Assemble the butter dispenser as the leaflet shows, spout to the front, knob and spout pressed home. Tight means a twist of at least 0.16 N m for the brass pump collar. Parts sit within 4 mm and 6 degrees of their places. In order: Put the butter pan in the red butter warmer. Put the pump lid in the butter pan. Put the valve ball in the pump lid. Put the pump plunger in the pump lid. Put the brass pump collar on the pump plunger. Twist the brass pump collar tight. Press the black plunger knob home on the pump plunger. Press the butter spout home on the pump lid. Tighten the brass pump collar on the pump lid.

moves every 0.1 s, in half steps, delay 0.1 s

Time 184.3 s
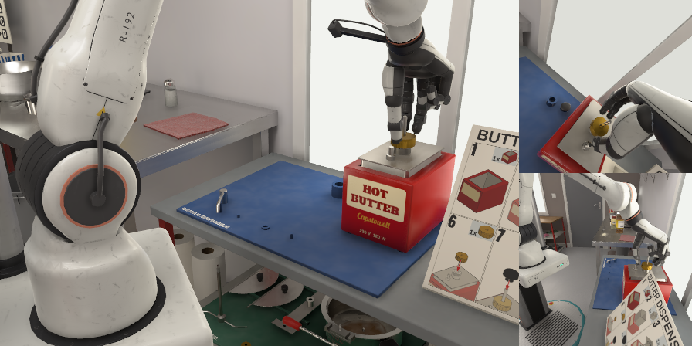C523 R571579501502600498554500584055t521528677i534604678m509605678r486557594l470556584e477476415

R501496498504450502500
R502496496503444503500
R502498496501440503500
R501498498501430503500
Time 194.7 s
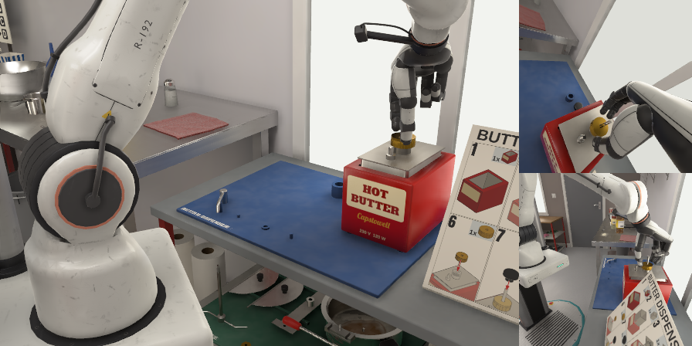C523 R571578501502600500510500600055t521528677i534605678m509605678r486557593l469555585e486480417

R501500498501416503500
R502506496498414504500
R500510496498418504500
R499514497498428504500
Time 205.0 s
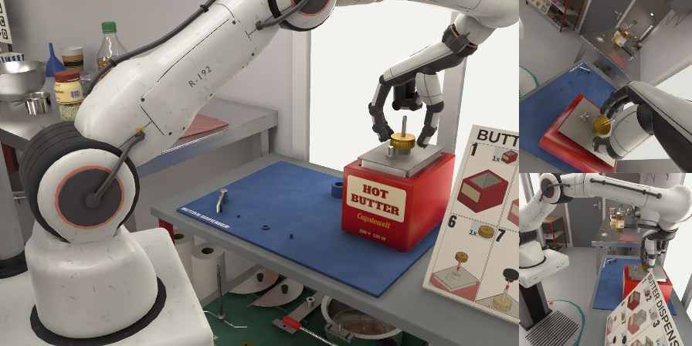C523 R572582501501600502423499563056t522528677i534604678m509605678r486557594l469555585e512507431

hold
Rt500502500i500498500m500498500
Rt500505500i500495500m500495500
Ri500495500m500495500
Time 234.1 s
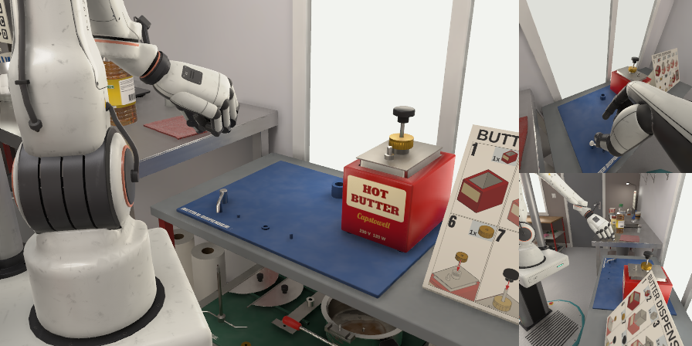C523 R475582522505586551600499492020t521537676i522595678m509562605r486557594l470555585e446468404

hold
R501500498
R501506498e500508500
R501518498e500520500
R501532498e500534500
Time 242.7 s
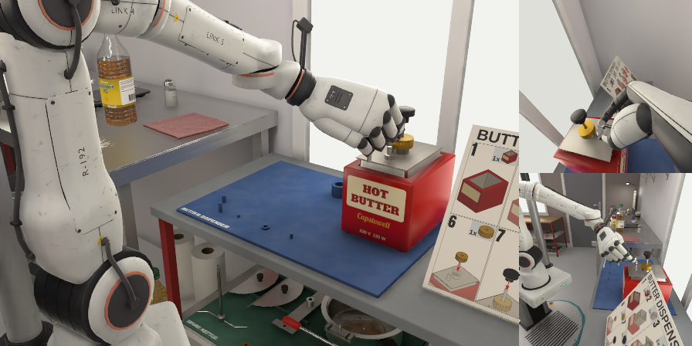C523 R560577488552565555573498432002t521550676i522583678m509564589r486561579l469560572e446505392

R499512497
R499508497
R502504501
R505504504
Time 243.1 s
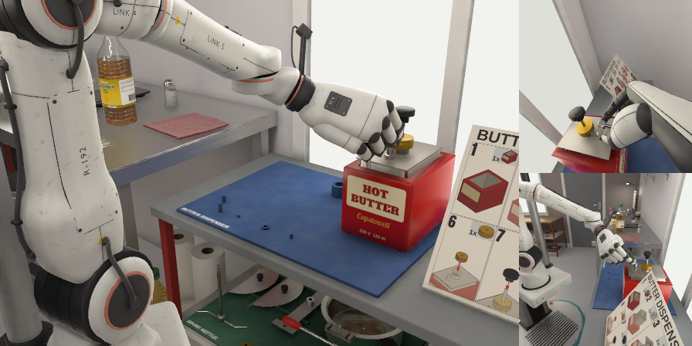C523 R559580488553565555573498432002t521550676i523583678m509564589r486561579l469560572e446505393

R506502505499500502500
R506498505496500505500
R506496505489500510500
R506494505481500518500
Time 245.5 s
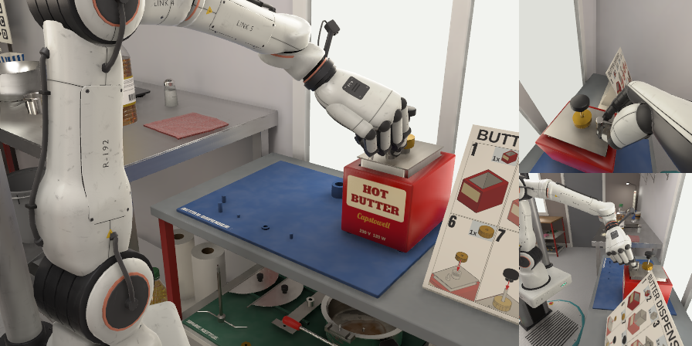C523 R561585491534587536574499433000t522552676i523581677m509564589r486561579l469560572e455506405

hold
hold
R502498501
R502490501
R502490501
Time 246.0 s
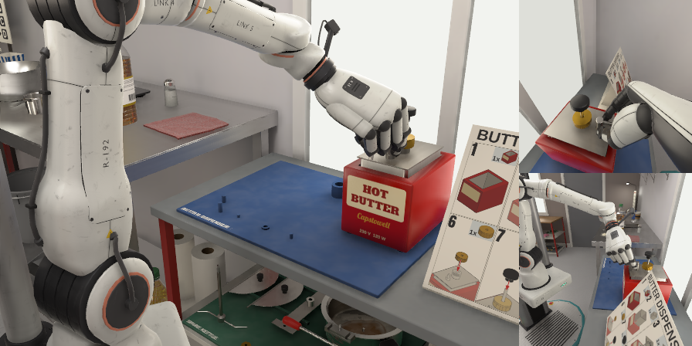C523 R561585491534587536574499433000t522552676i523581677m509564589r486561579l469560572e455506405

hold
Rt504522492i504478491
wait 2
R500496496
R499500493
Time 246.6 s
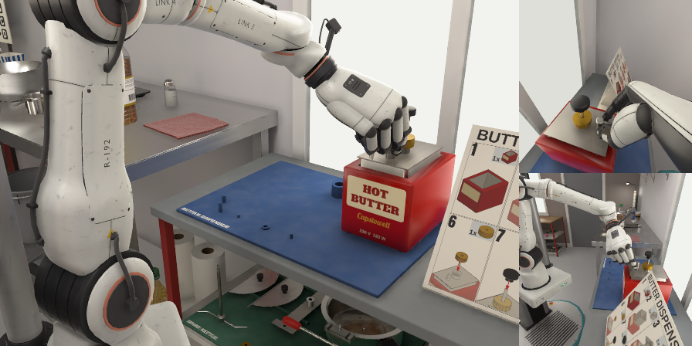C523 R561585491534587535574499432000t521552676i523581677m509564589r486561579l469560572e455506405

R499500493
hold
hold
hold
R499500493
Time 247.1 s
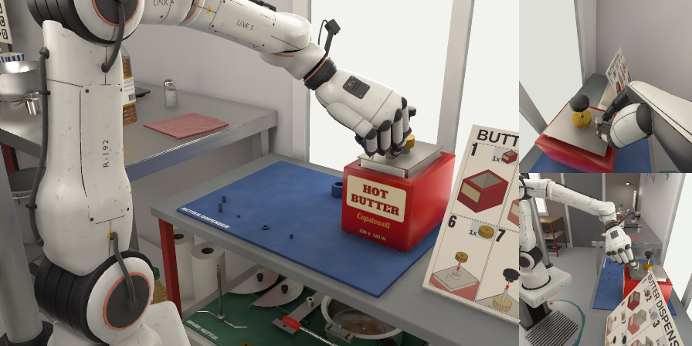C523 R561585490534587535574499433000t523552676i523580677m509564589r486561579l469560572e455506405

R497500492
R497498492
R497498492i504480493
Rt501515495i502486495
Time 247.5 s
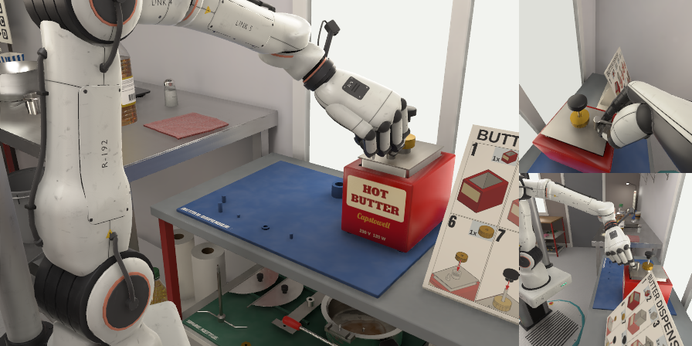C523 R561585489534587535574499432000t522556675i524575676m509564589r486561579l469560572e454506404

Rt501513495i502487495
Ri502487494
Rt502515494i503486494
hold
R498496499
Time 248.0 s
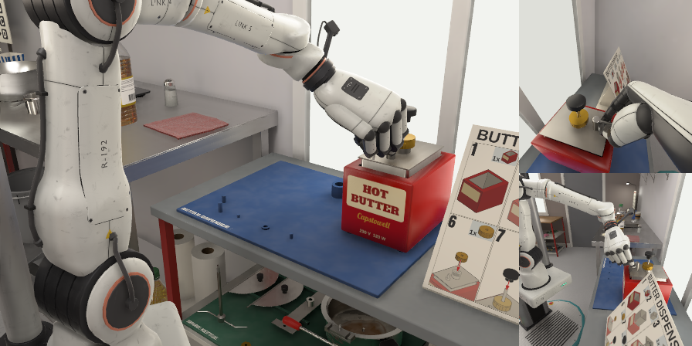C523 R561585489534587535573498432000t521562673i525571675m509564589r486561579l469560572e454506404

R496498498
R497498497t500492503i497507502m499497517r500496514l501496513
R497498497t501501500i499499499m499497514r500497512l501496510
R495498496t502508498i500492497m500500504r500500504l501499503
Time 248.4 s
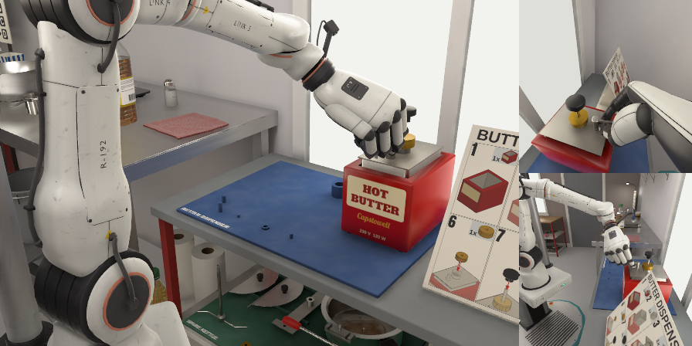C523 R560585488534587535574499433000t521559674i524574676m509561599r486557588l470556579e454506403

R497500497t502508497i501492497m500500495r500500496
Rt502508497i501491497r500500496
Rt502509497m500500496r500501496l501501497
R499498497t503511496i502490496m500500496r500501496l501501497
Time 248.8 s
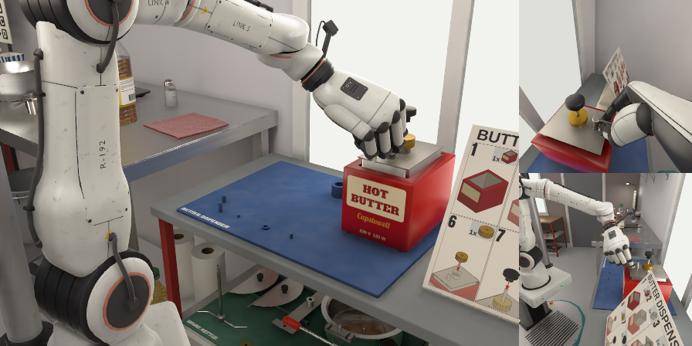C523 R560585488534587535574499433000t520559674i524574676m509561597r486558586l470557578e453506403

Rt503514496i502487495m500500496r500501496l500501497
Rt501498502i500502502m500500511r500499510l500498509
R499498497t501499502
Rt501501501i500499501
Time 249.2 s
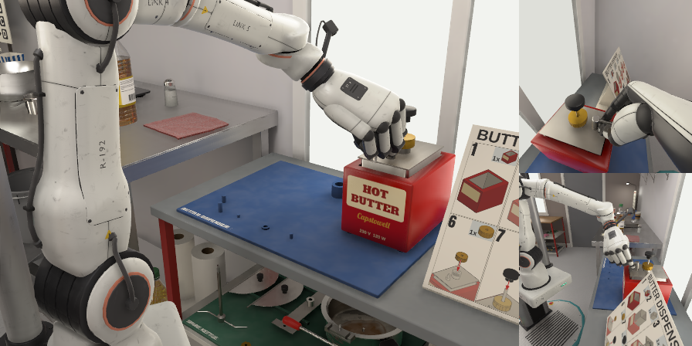C523 R560585488534587535574499433000t520558676i524576678m509561601r486557589l470556581e453506403

Rt501503499i500496499m500500501l500500501
R499498497t502513496i502486495m500500496r500500497l500501497
Rt502514496i502486495m500499495r500500496l501501496
Rt501506498i501495498m500500495r500500496l502501496
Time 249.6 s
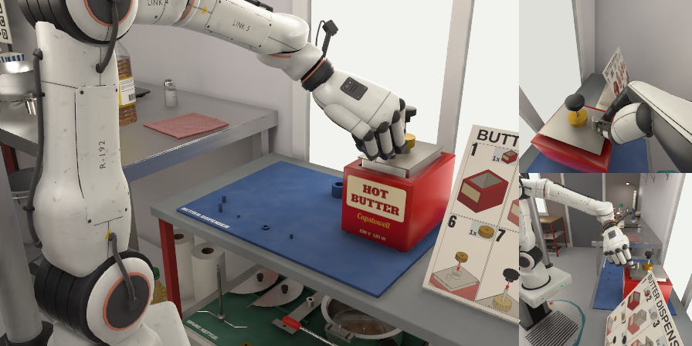C523 R560585488534587535574499433000t521559676i523575678m509562603r486558592l469556583e453506403

Rt501501499i500499499r500500497l501500498
Rt501494500i500505501m500501500r499500500l501500500
Rt501484501i499515501m500500503r499500503l500500502
Rt500479501i498521501m500500503l500499503
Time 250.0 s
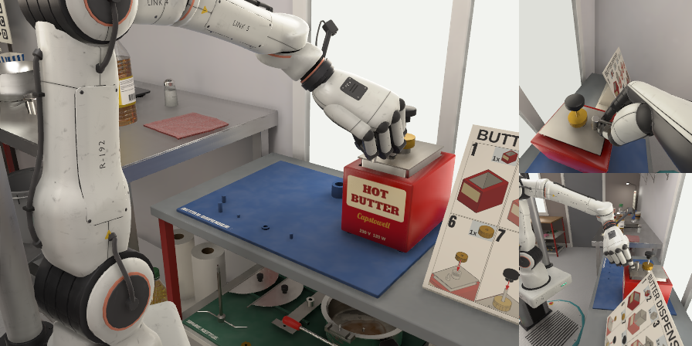C523 R560585488534587535574499433000t521555676i523578678m509562600r486557589l470556581e453506403

Rt500484500i498516500m500500503r500500503
Rm500500503r500500502l500499502
hold
Rr500500501
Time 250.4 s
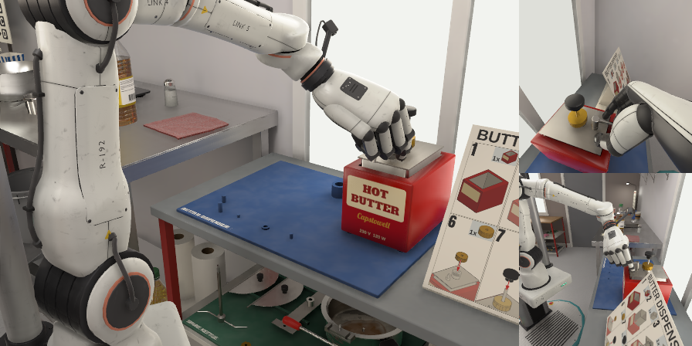C523 R560585488534587535574499433021t521537676i522597679m509562604r486557593l470555584e453506403

R501498498
R506492505503498499500
R511486510503496497500
R513484510503494497500t500501500
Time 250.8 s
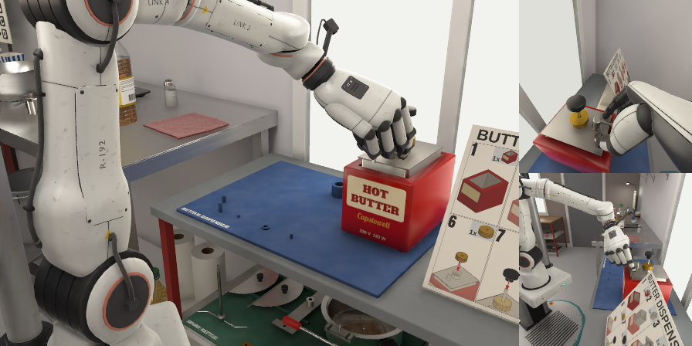C523 R561584489534587537574499433022t521536676i521597679m509562605r486557594l470555584e453506403

R513486510503494499500
R506490505
hold
hold
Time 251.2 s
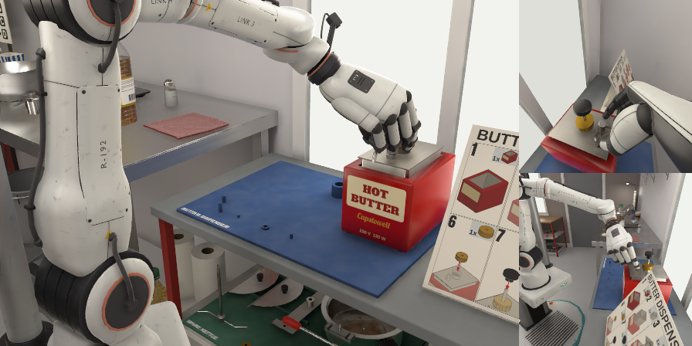C523 R563582491533586539577499436021t521537676i521597679m509562605r486557594l470555584e454506403

hold
Rt500502501i500496500
Rt500504501i500494500
Rt500505500i500494500
Rt500506500i500494500
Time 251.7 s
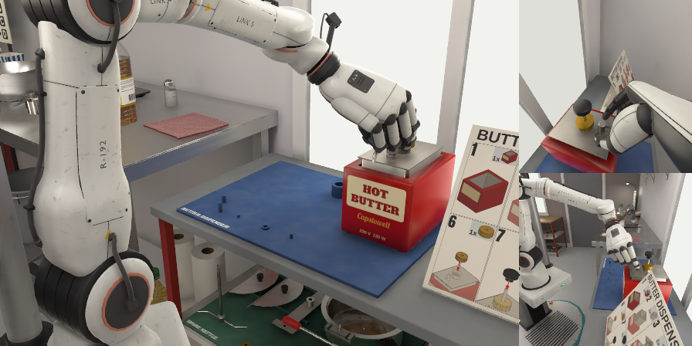C523 R563582491533586539577499436018t521539677i522594679m509562605r486557594l470555584e454506403

Rt500506500i501494500
Rt500505500i501494500
Rt500506500i501494500
Rt500506500i500494500
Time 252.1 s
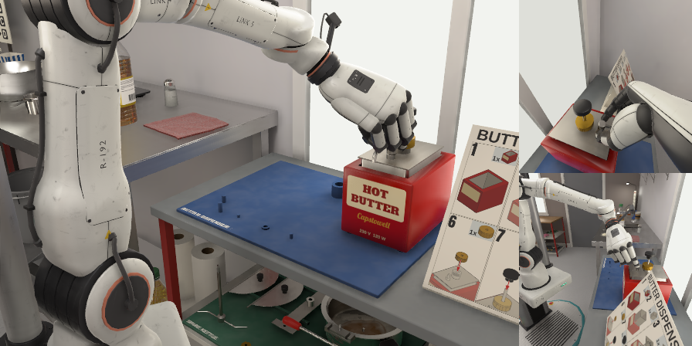C523 R563582491533586539577499436008t522545677i522587679m509562605r486557594l470555584e454506403

Rt500502499i500497499
Rt500508497i501490496m500500498r500500498l501501499
Rt501515495i503484494m500500495r500500496l501501496
Rt501520494i503480493r500500496
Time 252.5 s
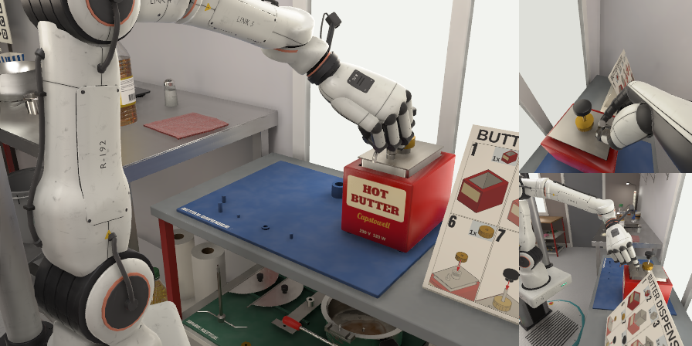C523 R563582491533586539577499436004t521547677i522583679m509562605r486557593l470555584e454506403

Rt502519494m500500495r500500496l501501496
R501494498t502519494m500500496r500500496l501501497
R501490498m500500496r500501496l501501497
Rm500500496r500501496l500501497
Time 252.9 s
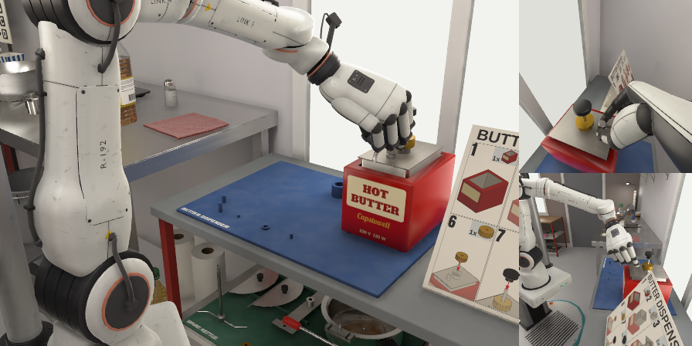C523 R563582491533586539577499436003t521548677i522582678m509562598r486557588l470557579e454506403

Rm500500496r500501496l500501497
Rm500500496r500501496l500501497
Rm500500496r499501496l500501497
R499496497t503524492i504477491m500501496r499502498
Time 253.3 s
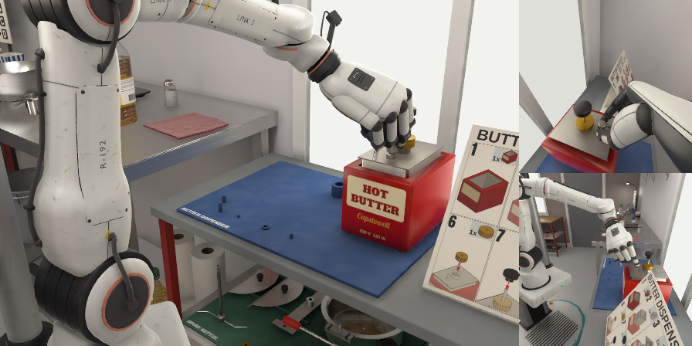C523 R563581491533586539577499436003t521548677i522582678m509563593r486558583l470558575e454506403

R499490497t504531488i506470487r499502498
R499482497t504532488i506469487r500502499
R501480498i506468486l500500499
R501482498r500501499
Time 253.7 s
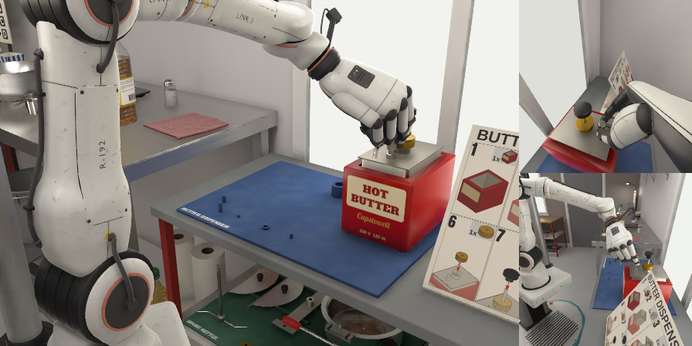C523 R563579491533586539577499436003t521549676i522582678m509564590r486560580l469559573e454506403

R499490497
hold
hold
hold
R500500500
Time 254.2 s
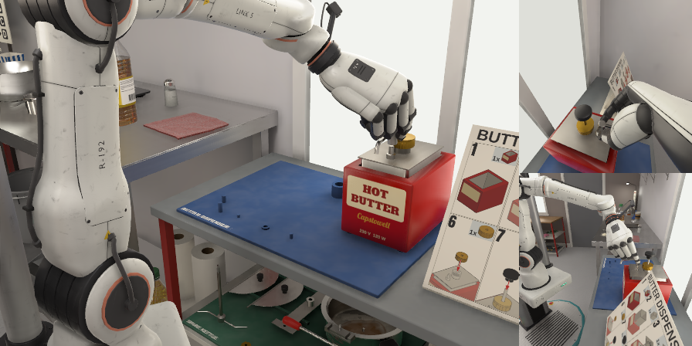C523 R563577491533586539577499436003t521549677i523582678m509564589r486561579l469559572e453506403

R500502500
R499504497
R499506497
R499506497
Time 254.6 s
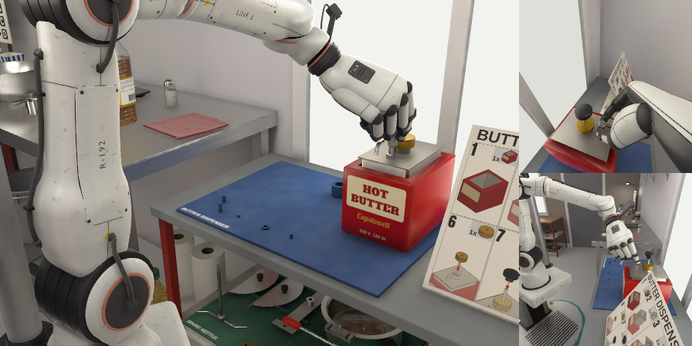C523 R563578492533586539577499436003t521549677i523582678m509564589r486561579l469559572e454506403

R499506497
hold
R499504497500500500500
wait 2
R499494497500500500500
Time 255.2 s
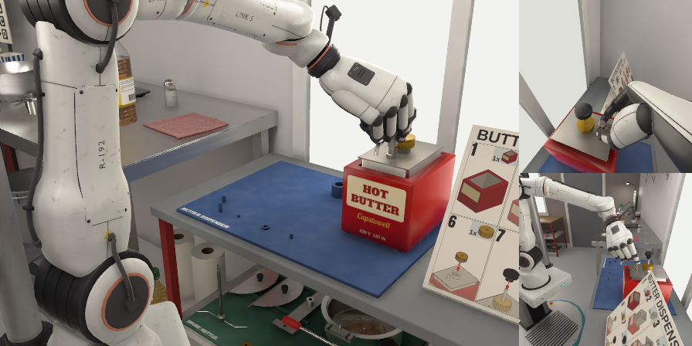C523 R563578492534586539577499436003t522549677i523582678m509564589r486561579l469559572e454506403

R498486495503500499500
R496486494507500494500
R493494490512500488500t505532487
R492500490518500484500
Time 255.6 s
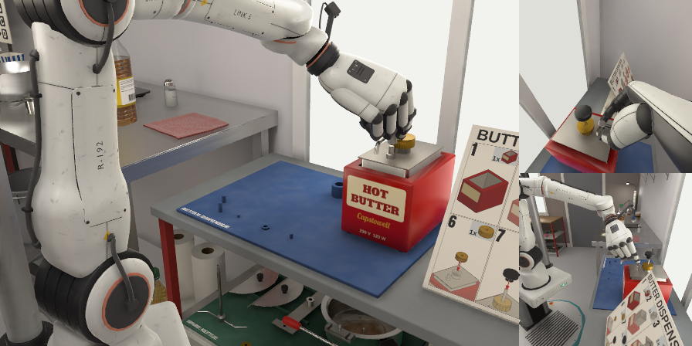C523 R563577491535585540577499436003t521549677i523582678m509564589r486561579l469559572e452506401

R491504487522500481500
R489504486523500480500
R490504489521500483500
R493504490515500487500
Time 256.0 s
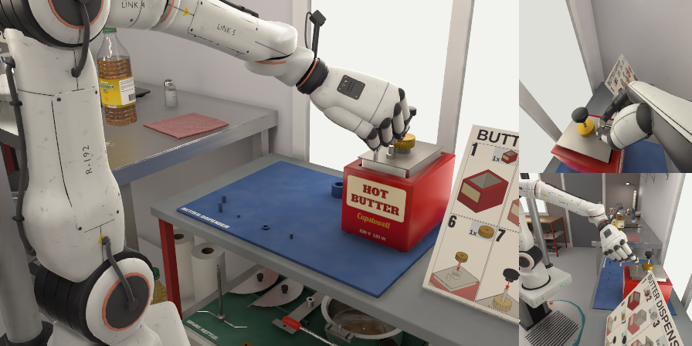C523 R562577490546571553577498436002t522549676i523582678m509564589r486561579l469559572e447505394

R494502493510500492500
R495502496506502496500
R499498497
R501500498500500500500
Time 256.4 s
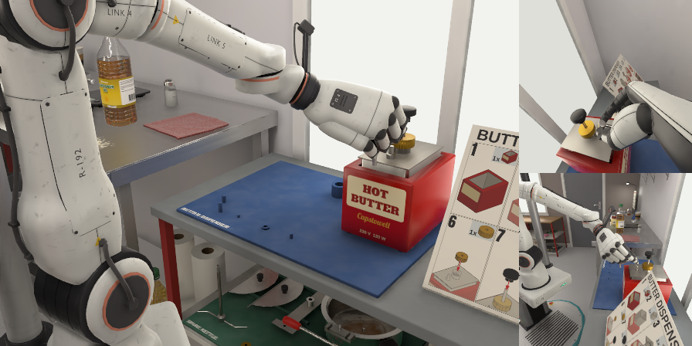C523 R561577489551563559576499435002t522549676i523582678m509564589r486561579l469559572e445505391

hold
hold
R499502497
R499506497
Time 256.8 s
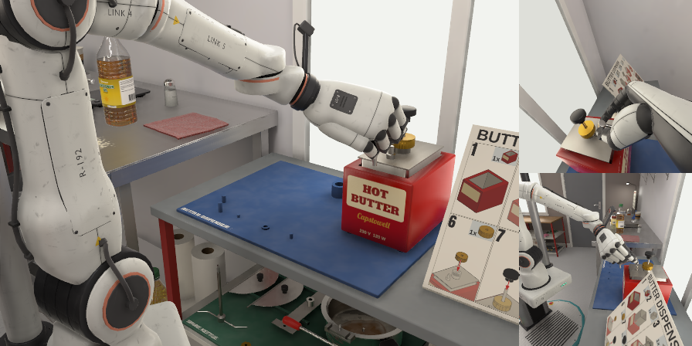C523 R561577489551563559576499435002t522549676i523582678m509564589r486561579l469559572e445505391

R499508497
R501508498
R502506501
R504502502
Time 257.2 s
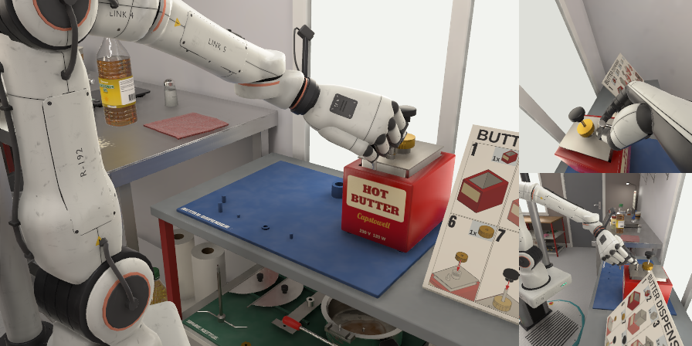C523 R561579489551563559576499435002t522549676i523582678m509564589r486561579l469559572e445505392

R505498504497500501500
R505498504496500505500
R506496505489500510500
R508492506481500518500
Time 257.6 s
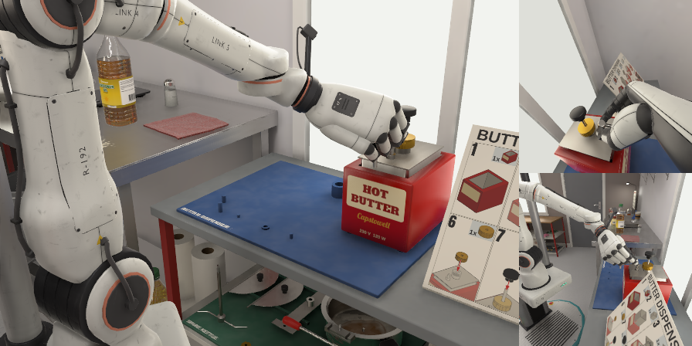C523 R562580490549566557576499435002t522549676i523582678m509564589r486561579l469559572e447505393

R508492506476500520500
R508492506476500520500
R507496508478500519500
R506498505483500517500
